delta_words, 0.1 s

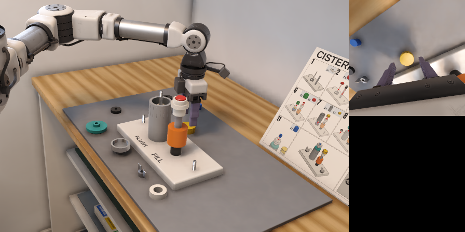R 77 537 1015, 0 100 0, 29 0 -96, 62. Base. Camera 595, 3 47 88, 100 -7 0

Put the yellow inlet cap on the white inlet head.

R down 3 B500500500
